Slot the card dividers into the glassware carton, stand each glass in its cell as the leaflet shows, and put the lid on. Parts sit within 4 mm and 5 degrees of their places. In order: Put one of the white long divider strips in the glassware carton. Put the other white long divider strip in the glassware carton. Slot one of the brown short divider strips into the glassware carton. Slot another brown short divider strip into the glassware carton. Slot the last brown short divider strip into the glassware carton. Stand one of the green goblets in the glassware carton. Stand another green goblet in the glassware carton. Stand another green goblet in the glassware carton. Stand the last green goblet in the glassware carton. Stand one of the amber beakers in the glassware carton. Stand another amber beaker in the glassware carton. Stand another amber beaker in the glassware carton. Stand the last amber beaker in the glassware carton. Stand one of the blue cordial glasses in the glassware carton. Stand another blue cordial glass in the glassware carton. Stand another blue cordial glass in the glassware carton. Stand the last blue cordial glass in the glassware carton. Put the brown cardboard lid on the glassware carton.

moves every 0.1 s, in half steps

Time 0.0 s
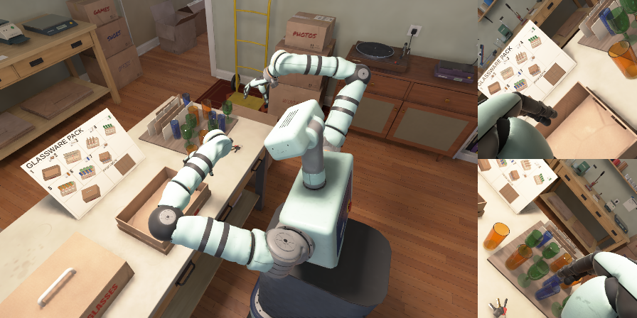C545 R511659497500600500410500544081t513490603i518589604m503590605e605627483 L456686420500600500590500457080t513510603i518411604m503410605e449649340

R503496496 L501496497
R503488496 L503488496e509472496
R505474496501500502500e502476499 L505474496501500502500e527422487
R506464495e502462499 L505462496e537402485
R506466495e497462504 L505464496e532418489
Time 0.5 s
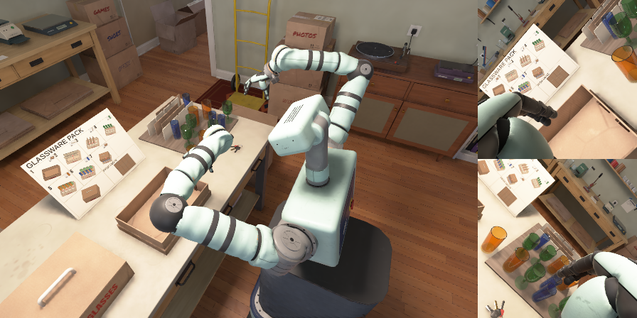C545 R511654497499600500410499544081t513490603i518589604m503590605e606622482 L456680419499600500590501457080t513510603i518411604m503410605e454634338

R501484497e492476506 L499484498e522448496
R496498500499500498500 L496500500501500497500e510478498
Le502496499
hold
R503494496
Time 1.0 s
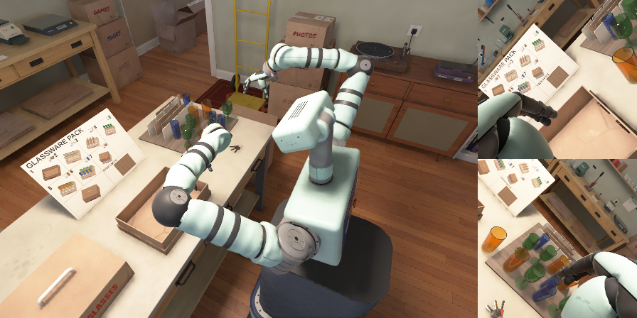C545 R510654497501600499410501544081t513490603i518589604m503590605e605619483 L455680420500600500590500457080t513510603i518411604m503410605e457627337

hold
B501499497
B504497488
B508494475
B512491462
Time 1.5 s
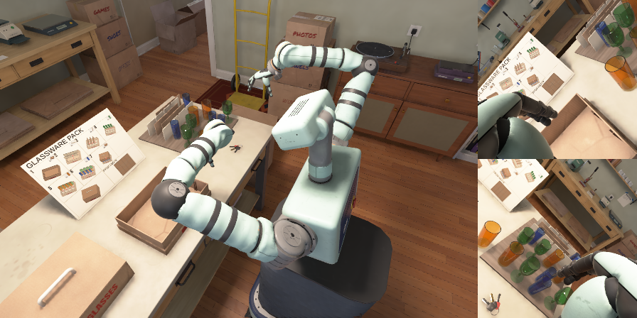C545 R516653502500600500413500549081t513490603i518589604m503590605e608619483 L457679428500600501588500452080t513510603i518411604m503410605e455627344

B515488451
B518485442
B520483435
B522482430
B523481426
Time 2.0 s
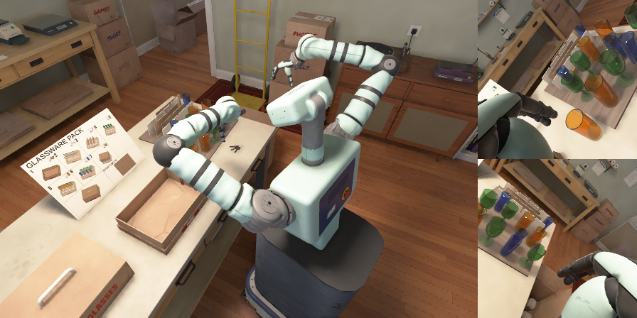C545 R544653525500600499427500568081t513490603i518589604m503590605e628619484 L469679467500600500573500432080t513510603i518411604m503410605e447627383

B523481426
B522482428
B520483433
B518484440
B516487449
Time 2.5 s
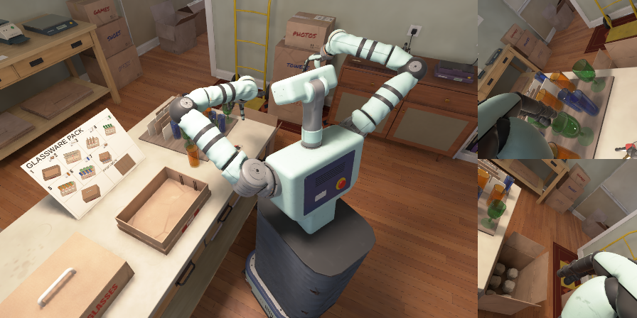C545 R579653540500600499447500585081t513490603i518589604m503590605e651619478 L492679503500600500554500416080t513510603i518411604m503410605e449627428

B513490460
L496498495500500500500 B509493472
B505496485
B502499493
B504500489
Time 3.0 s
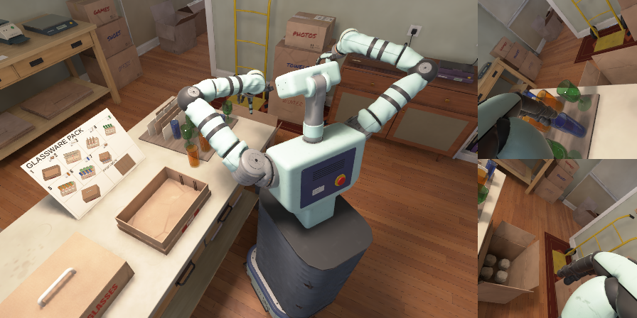C545 R590653542500600500454500589081t513490603i518589604m503590605e658619475 L500679513500600500547500412080t513510603i518411604m503410605e452627445

B509500477
B515500464
B519500453
B523499443
B526499435
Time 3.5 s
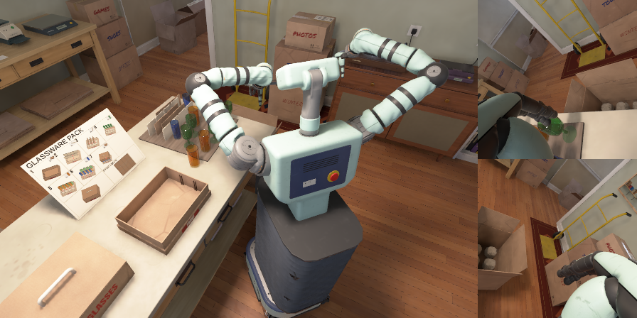C545 R609653546500600499470501595081t513490603i518589604m503590605e663619468 L515680532500600500531500405080t513510603i518411604m503410605e456627469

B527499430
L499494494 B528498426
B529498426
B529498428
B527498432
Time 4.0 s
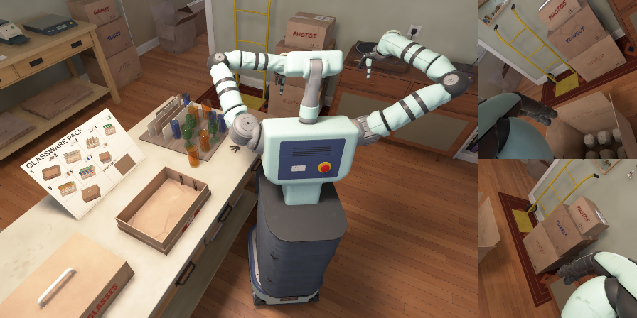C545 R637653542500600500494500600081t513490603i518589604m503590605e671619453 L543679552500600500506500400080t513510603i518411604m503410605e471627511

B525499438
B521499446
L497496495 B517499456
B513500468
B508500480
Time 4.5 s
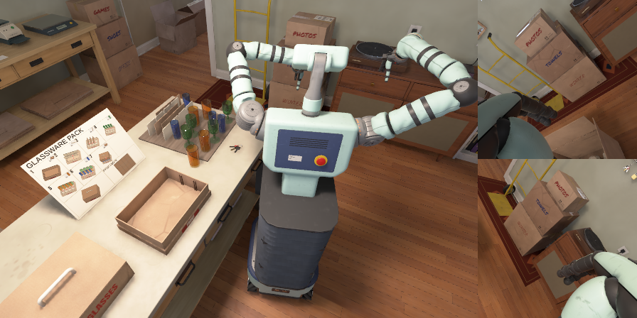C545 R659653536499600500514500599081t513490603i518589604m503590605e673619441 L568679564500600500486500401080t513510603i518411604m503410605e489626536

hold
hold
hold
hold
hold
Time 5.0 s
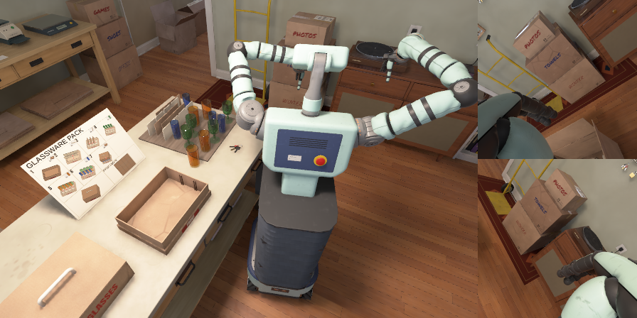C545 R659653535500600500515500599081t513490603i518589604m503590605e674619440 L569679564500600500486500401080t513510603i518411604m503410605e490627538

hold
hold
hold
hold
hold
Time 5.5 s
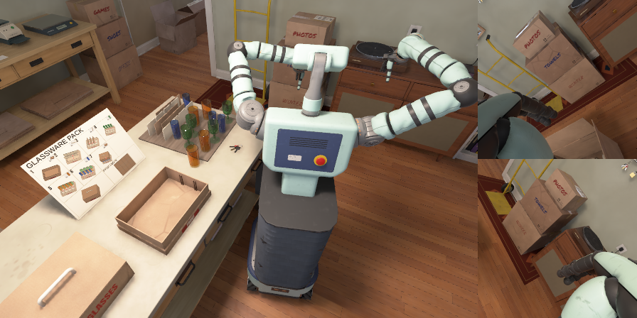C545 R659653535500600500515500599081t513490603i518589604m503590605e674619440 L569679564500600500486500401080t513510603i518411604m503410605e490627538

L502494499503504501500
L507490501505508502500e508512507
L514486502511512504500e510520513
L519480502515516504500e514526516
L524472504520518504500e513532518
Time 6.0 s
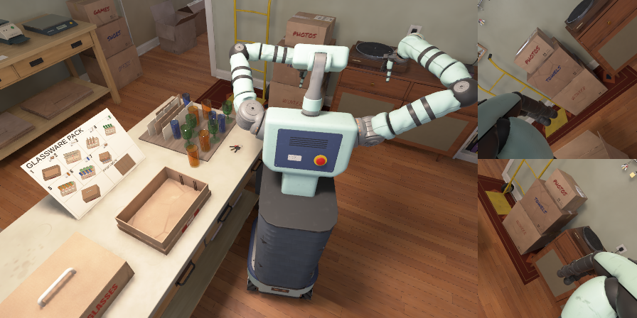C545 R659653535500600500515500599081t513490603i518589604m503590605e674619440 L573676565497600509475508404080t513510603i518411604m503410605e492630540

L528464507524520504500e518538520
L527454511529522504500e520546524
L525446515533520504500e520556524
L518436518536516501500e520566524
L506428526537510498500e519572522
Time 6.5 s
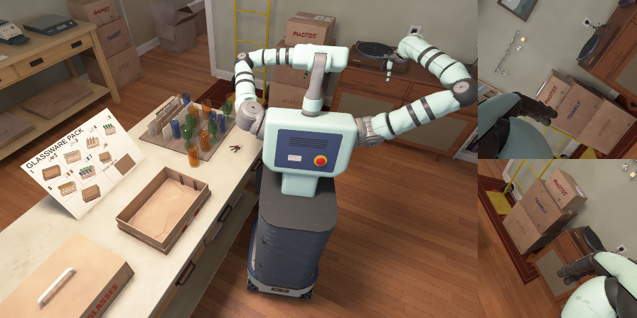C545 R659653535500600500515500599081t513490603i518589604m503590605e674619440 L580661571498593538458534416080t513510603i518411604m503410605e498643546

L488420535537500498500e526578518
L461422547534490497500e526592517
L427428561531478496500e520596510
L388446571523464498500e520604504
L347474575512450501500e516610497
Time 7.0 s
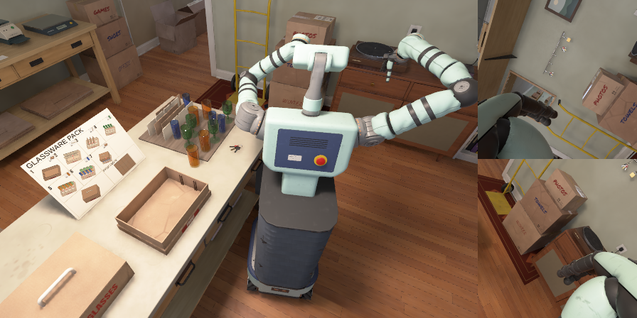C545 R659653535499600500515500599081t513490603i518589604m503590605e674619440 L560643588490581558475555420080t513510603i518411604m503410605e503667549

L310504570497438499500e515608489
L292520552489432481500e508592483
L293514530495430447500e493564486
L297500510508430419500e482540491
L293502494515426406500e474528492
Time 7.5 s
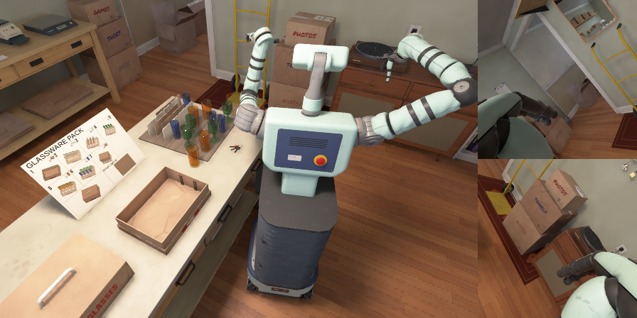C545 R659653535499600500515500599081t513490603i518589604m503590605e674619440 L505646598499588548550542424080t513510603i518411604m503410605e504688546

L288522479517422401500e470526492
L285550462518416403500e468532489
L289578443515412406500e469534486
L300598424512410413500
L324596422505424431500e478514495
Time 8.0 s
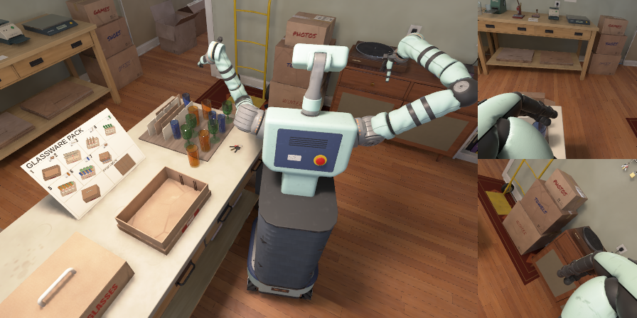C545 R659653535500600500515500599081t513490603i518589604m503590605e674619440 L450666585525566571596475490080t513510603i518411604m503410605e498695543

L360566442498456463500e488482508
L400534470493484494500e500460513
L426518484486502513500e507452514
L439516487482508522500e509454514
L443520487476510525500e508456512
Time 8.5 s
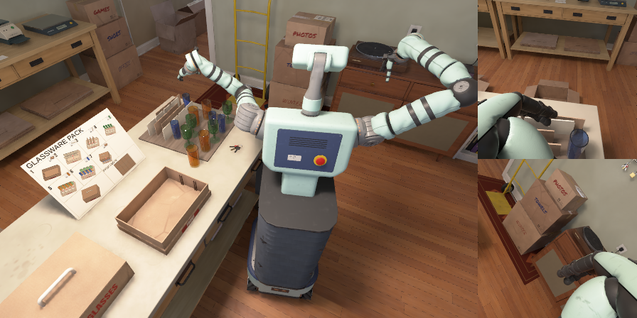C545 R659653535500600500515500599081t513490603i518589604m503590605e674619440 L426676578520573565597474499080t513510603i518411604m503410605e497684547

L447524485472514524500e509456509
L454528482468518526500e508458507
L462530480465520525500e510462506
L470528483465520523500e509464505
L475524485466522521500e508464503
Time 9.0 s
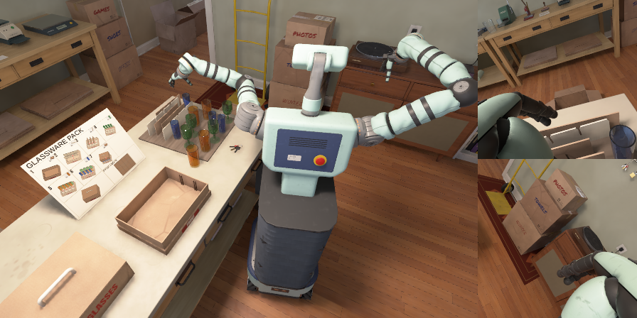C545 R659653535500600500515500599081t513490603i518589604m503590605e674619440 L415686573513593535598492484080t513510603i518411604m503410605e499672549

L478522486467524520500e508468503
L482520486469524519500e507472501
L486516489470522516500e507476501
L489510492475518512500e504480500
L492508493480516509500e504486500
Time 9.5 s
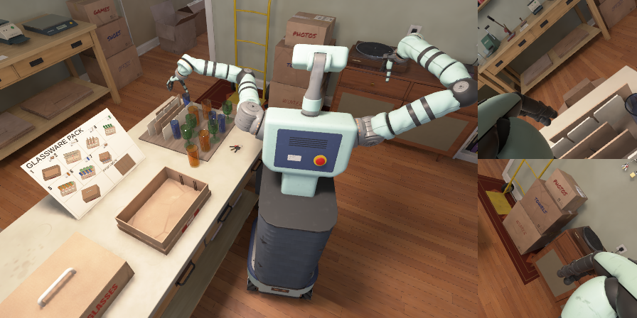C545 R659653535500600500515500599081t513490603i518589604m503590605e674619440 L410692570504600507594499465080t513510603i518411604m503410605e500664549

L495504494485514510500e504488500
L498502496489510505500e504494500
L499498498495504503500
L498498496
hold
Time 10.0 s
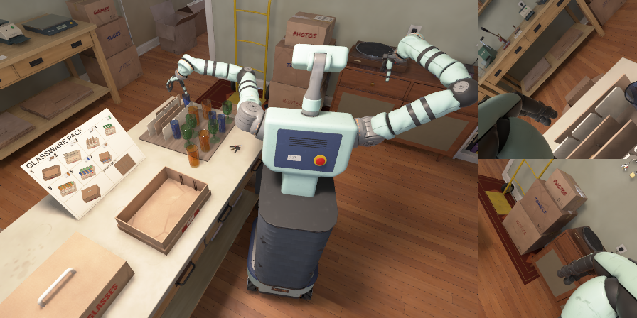C545 R659653535500600500515500599081t513490603i518589604m503590605e674619440 L410693569500600500591500460080t513510603i518411604m503410605e501662549

L499498498500500500500
hold
L499498498t500497501i500503501m500503500
L501508497t500492501i500509501m500509500
L501516497t500488501i500511501m500512500
L499520498t500488500i500512500m500512500
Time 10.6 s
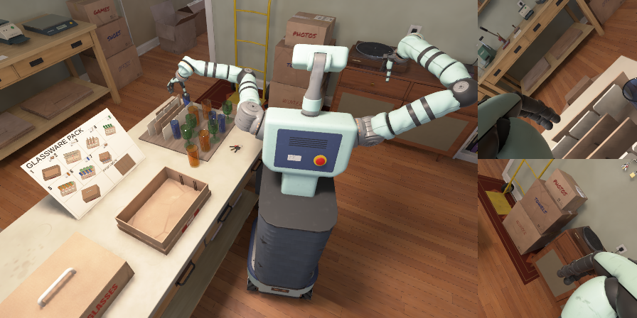C545 R659653535500600500515500599081t513490603i518589604m503590605e674619440 L410696569500600500591500459068t513501605i518421606m504420605e501664549

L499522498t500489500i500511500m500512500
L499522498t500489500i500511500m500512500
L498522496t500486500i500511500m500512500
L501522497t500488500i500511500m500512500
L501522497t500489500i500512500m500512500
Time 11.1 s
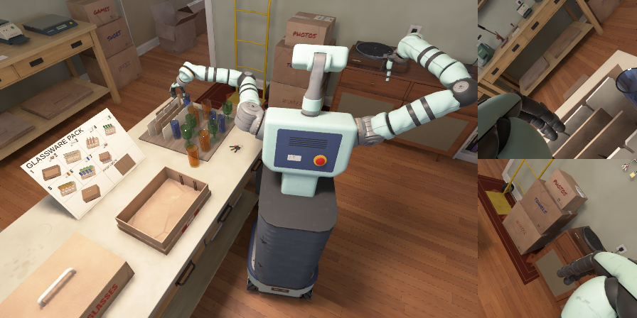C545 R659653535500600500515500599081t513490603i518589604m503590605e674619440 L410703569500600500591500459034t513484605i518437606m504438605e501668549

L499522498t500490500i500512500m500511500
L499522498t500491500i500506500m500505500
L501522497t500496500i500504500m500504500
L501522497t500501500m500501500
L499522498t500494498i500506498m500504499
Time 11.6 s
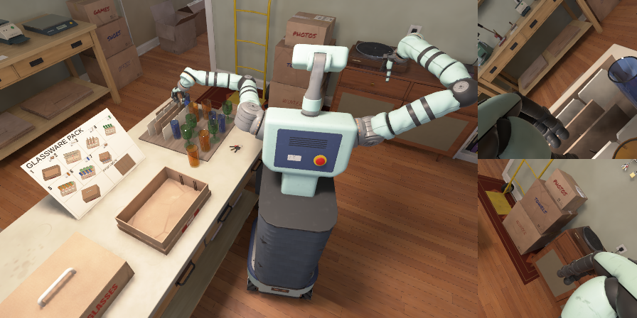C545 R659653535500600500515500599081t513490603i518589604m503590605e674619440 L410709569500600500591500460017t513477605i518447606m504446605e502673549

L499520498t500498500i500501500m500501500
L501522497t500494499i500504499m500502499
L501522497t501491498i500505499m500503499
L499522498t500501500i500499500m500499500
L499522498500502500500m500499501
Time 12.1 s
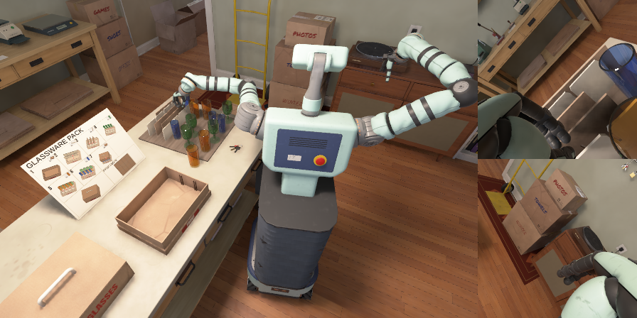C545 R659653535500600500515500599081t513490603i518589604m503590605e674619440 L410716569500600500591500459007t513470603i518451605m504449605e502677548

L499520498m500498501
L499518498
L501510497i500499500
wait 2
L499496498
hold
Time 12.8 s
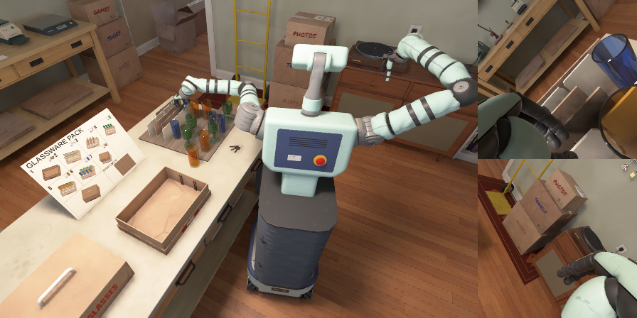C545 R659653535500600500515500599081t513490603i518589604m503590605e674619440 L410720569500600500591500459014t513474604i518448605m504447605e502680548

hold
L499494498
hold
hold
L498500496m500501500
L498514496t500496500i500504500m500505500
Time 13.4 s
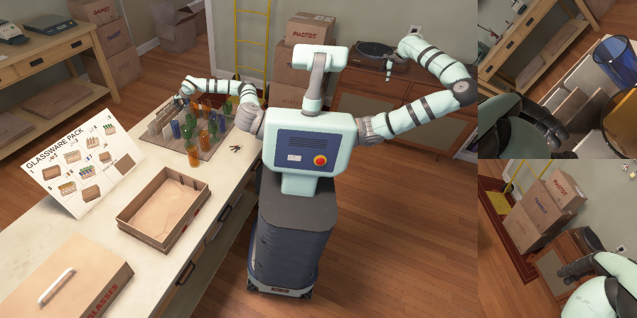C545 R659653535500600500515500599081t513490603i518589604m503590605e674619440 L410720569500600500591500459014t513474604i518448605m504447605e502680548

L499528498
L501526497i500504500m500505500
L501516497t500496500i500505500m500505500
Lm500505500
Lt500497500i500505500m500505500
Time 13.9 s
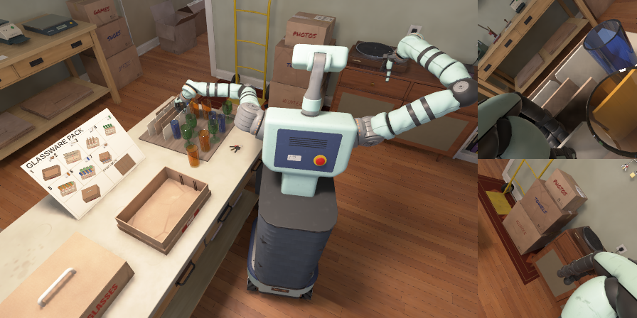C545 R659653535500600500515500599081t513490603i518589604m503590605e674619440 L410725568500600500591500459002t513469604i518454605m504455606e502683547

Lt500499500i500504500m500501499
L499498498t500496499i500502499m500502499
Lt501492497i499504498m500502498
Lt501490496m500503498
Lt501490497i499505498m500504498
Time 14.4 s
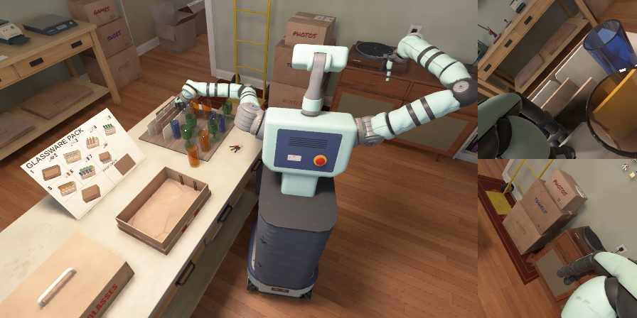C545 R659653535500600500515500599081t513490603i518589604m503590605e674619440 L410725568500600500591500459000t513467604i517456605m503456605e502683547

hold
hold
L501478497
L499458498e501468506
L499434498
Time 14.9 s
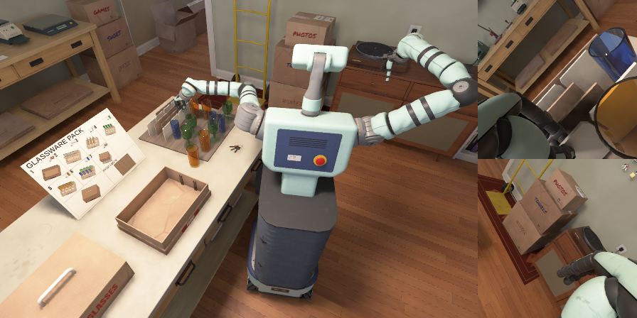C545 R659653535500600500515500599081t513490603i518589604m503590605e674619440 L410721568500600500591500459000t513467604i517456605m503456605e502680548

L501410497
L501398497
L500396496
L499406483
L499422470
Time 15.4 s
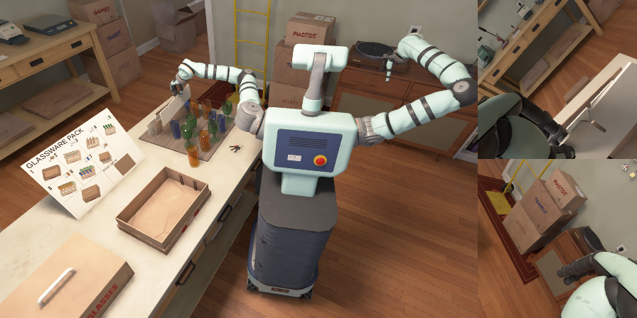C545 R659653535500600500515500599081t513490603i518589604m503590605e674619440 L410696567500600500591500459000t513467604i517455605m503456605e501664549

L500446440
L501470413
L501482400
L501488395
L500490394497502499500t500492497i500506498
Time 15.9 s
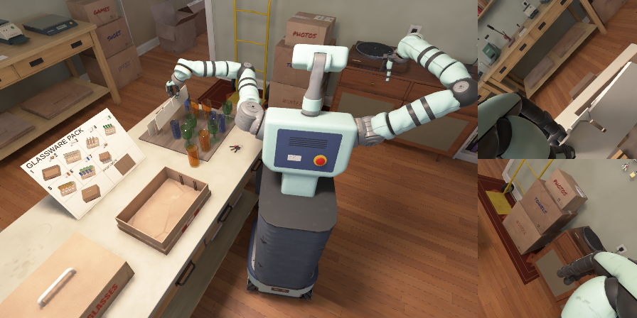C545 R659653535500600500515500599081t513490603i518589604m503590605e674619440 L410687545500600501591500459000t513467604i517455605m503456605e499656549

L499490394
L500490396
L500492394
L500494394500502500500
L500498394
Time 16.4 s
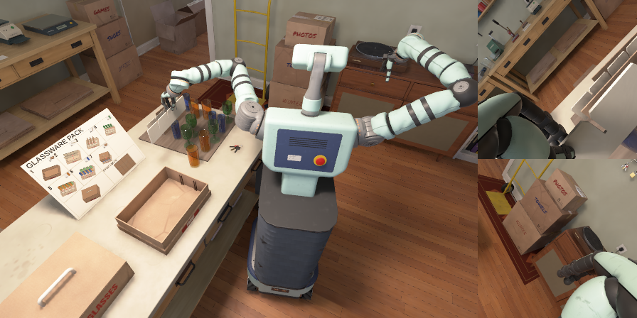C545 R659653535500600500515500599081t513490603i518589604m503590605e674619440 L411685516500600500590501457000t513467604i517456605m503456605e487648546

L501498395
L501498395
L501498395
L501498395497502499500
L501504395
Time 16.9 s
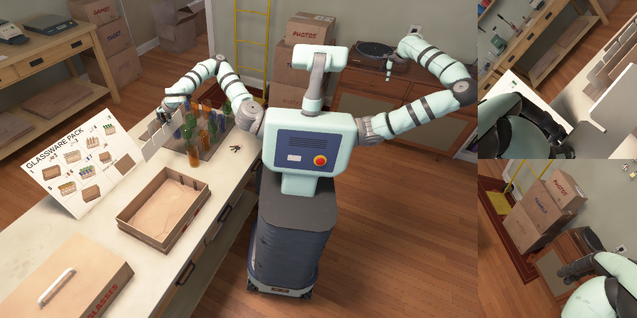C545 R659653535500600500515500599081t513490603i518589604m503590605e674619441 L411685487500600500590500456000t513467604i517456605m503456605e467640535

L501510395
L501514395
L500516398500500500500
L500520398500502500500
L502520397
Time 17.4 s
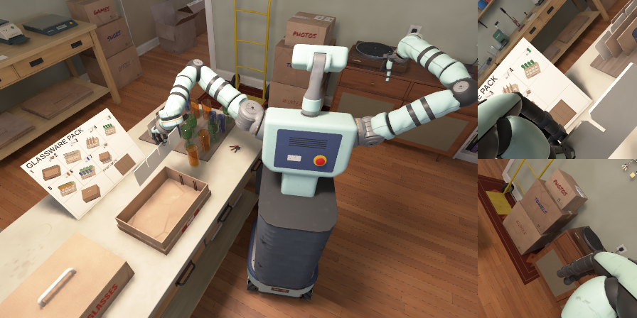C545 R659653535500600500515500599081t513490603i518589604m503590605e674619441 L411689461500600500589500455000t513467604i517456605m503456605e445637514

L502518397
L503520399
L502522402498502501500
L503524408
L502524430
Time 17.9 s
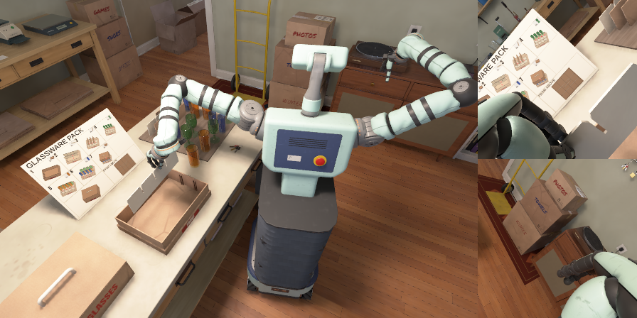C545 R659653535500600500515500599081t513490603i518589604m503590605e674619441 L412697431500600500589500454000t513467604i517456605m503456605e432641488

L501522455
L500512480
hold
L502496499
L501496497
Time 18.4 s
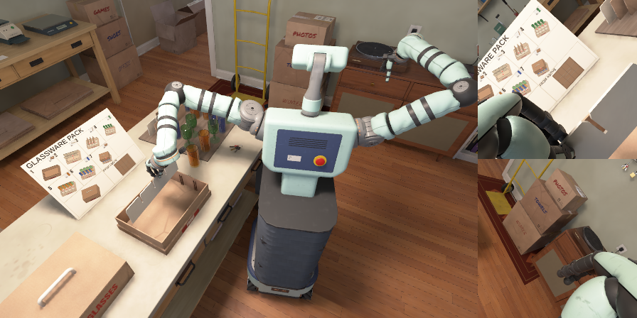C545 R659653535500600500515500599081t513490603i518589604m503590605e674619441 L412700426500600500589500454000t513467604i517456605m503456605e431643482

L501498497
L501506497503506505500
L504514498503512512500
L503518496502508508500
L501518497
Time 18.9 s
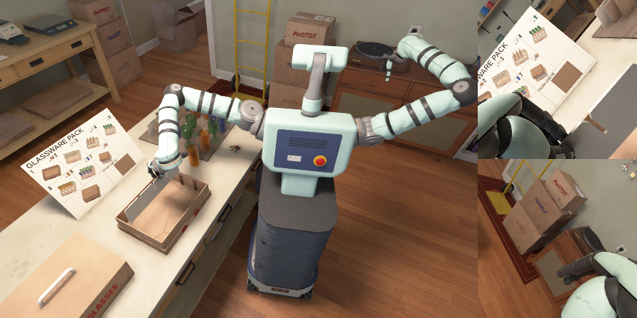C545 R659653535500600500515500599081t513490603i518589604m503590605e674619441 L412703426495600501586505449000t513467604i517456605m503456605e430644480

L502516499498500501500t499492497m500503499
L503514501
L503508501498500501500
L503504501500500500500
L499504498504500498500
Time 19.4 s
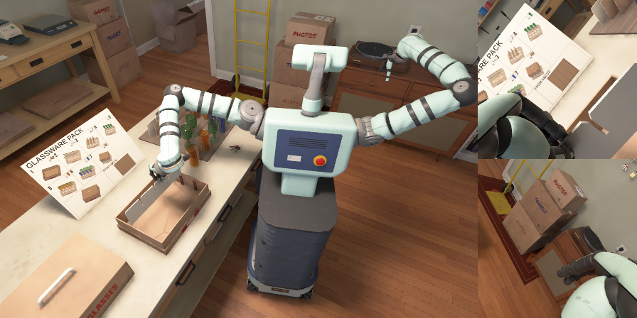C545 R659653535500600500515500599081t513490603i518589604m503590605e674619441 L413707426494600500586505449000t512467604i517456605m503456606e430644480

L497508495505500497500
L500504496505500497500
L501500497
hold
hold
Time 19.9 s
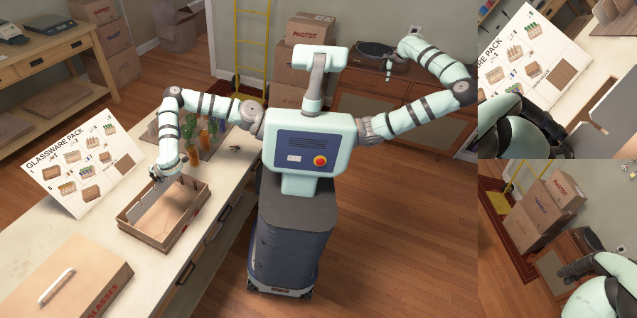C545 R659653535500600500515500599081t513490603i518589604m503590605e674619441 L412708426496600503586505449000t512467604i517456605m503456606e430645478

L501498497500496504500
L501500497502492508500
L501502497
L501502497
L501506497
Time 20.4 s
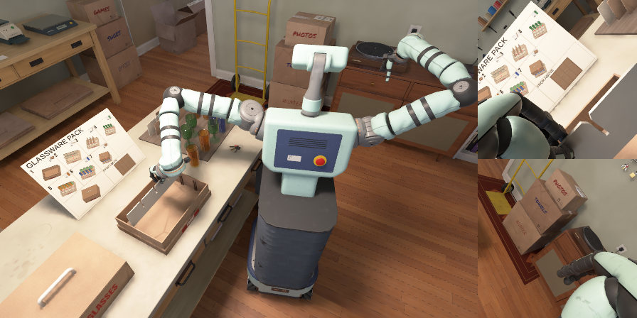C545 R659653535500600500515500599081t513490603i518589604m503590605e674619441 L412709426492600504587509452000t512467604i517456605m503456606e430645478

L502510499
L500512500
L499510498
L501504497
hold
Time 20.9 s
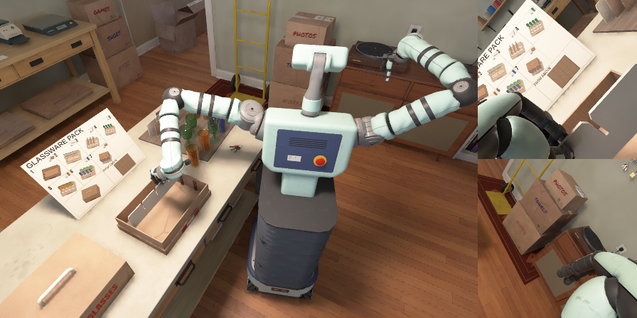C545 R659653535500600500515500599081t513490603i518589604m503590605e674619441 L412712426492600504587509452000t512467604i517456605m503456606e430646477

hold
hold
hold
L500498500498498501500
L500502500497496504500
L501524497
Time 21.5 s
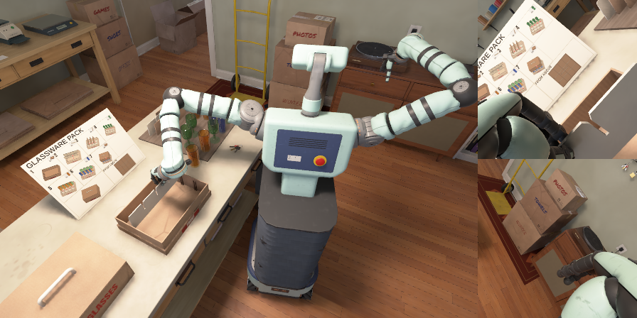C545 R659653535500600500515500599081t513490603i518589604m503590605e674619441 L412714426490600502588509454000t512467604i517456605m503456606e430645477

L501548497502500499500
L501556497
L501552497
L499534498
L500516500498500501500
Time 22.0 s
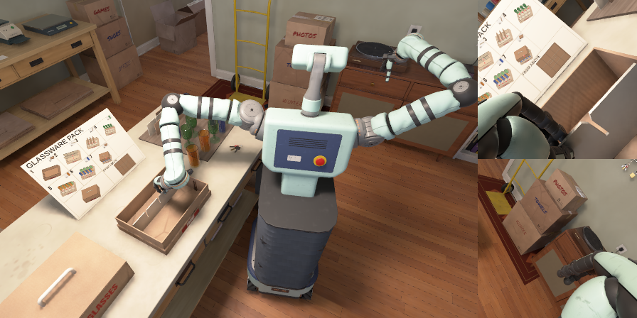C545 R659653535500600500515500599081t513490603i518589604m503590605e674619441 L412727426491600503588509453000t512467604i517456605m503456606e429649472

L502504499
L502500499
hold
Lt501492497m501504498
Lt501494498i500504498m501503498
Lt500498499i500501499m500501499
Lt500501500i500499500m499499500
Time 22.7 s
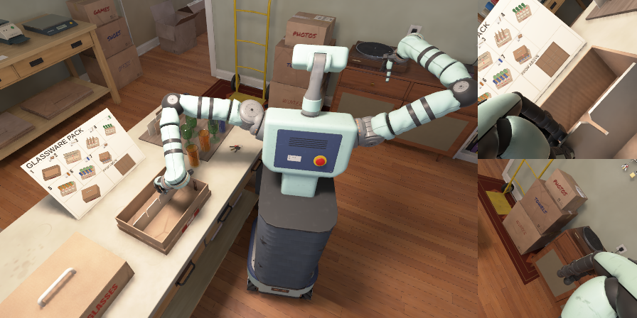C545 R659653535500600500515500599081t513490603i518589604m503590605e674619441 L413727426491600502588509453000t512468604i517455605m503455605e429649472

Lt500501500i500498500m499498500
Lt500502500i500498500m500498500
Lt500502500i500497500m500497500
Lt500506500i500494500m500493500
Lt500505500
Lt501503500m501495500
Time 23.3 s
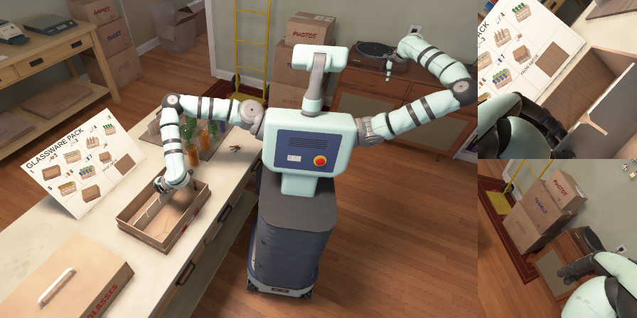C545 R659653535500600500515500599081t513490603i518589604m503590605e674619441 L413727426491600503588509453011t512473604i517450605m502449605e429649472

Lm501498500
L499494498m501500500
L500478500
L500458504
L494438520
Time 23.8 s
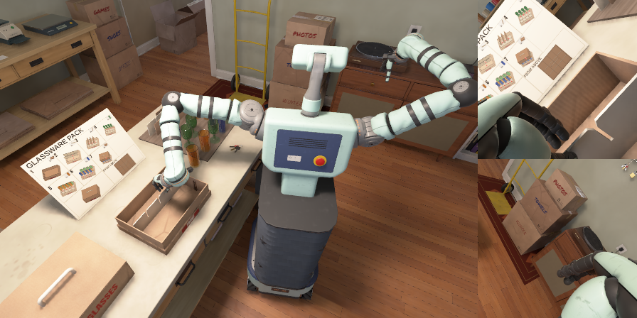C545 R659653535500600500515500599081t513490603i518589604m503590605e674619441 L412723427491600502588509453013t513474604i517448605m504447605e429648475

L487422542
L479424563499498498500
L474434576
L471440584
L470444587501500497500
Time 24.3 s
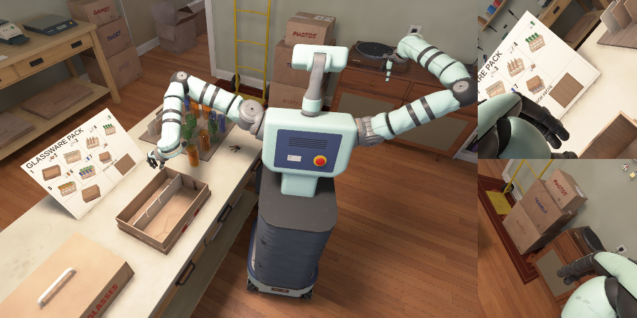C545 R659653535500600500515500599081t513490603i518589604m503590605e674619441 L406704445492600501589508454013t513474604i517448605m504447605e436637497

L469450588e547482586
L469456590502498499500e551492584
L469462594501498497500
L468468597
L467476598
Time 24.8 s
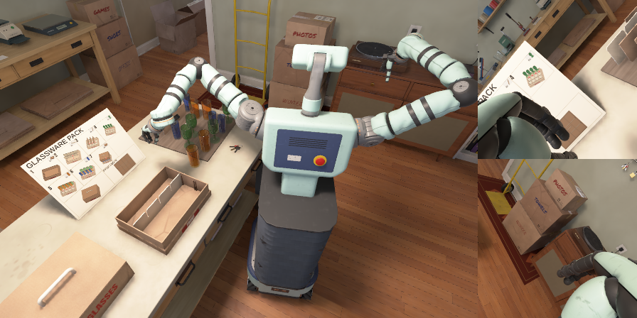C545 R659653535500600500515500599081t513490603i518589604m503590605e674619441 L399693468494600501589505455013t513474604i517448605m504447605e451635520

L467482598502498499500
L467490598501498497500
L467498598
L467506600500498500500
L467512600500498500500
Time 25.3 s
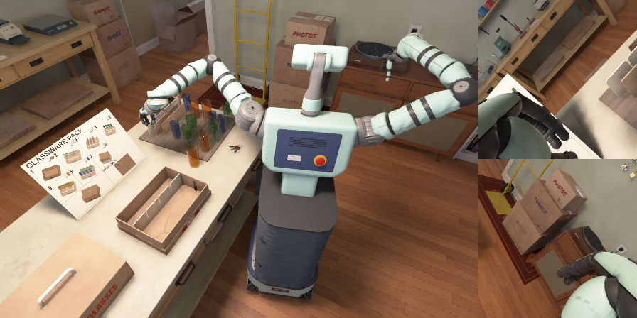C545 R659653535500600500515500599081t513490603i518589604m503590605e674619441 L388692499496600500590503457013t513474604i517448605m504447605e464639533

L468520597501500497500
L468528595
L468534591500498500500
L469540590500498500500
L469546590502498499500
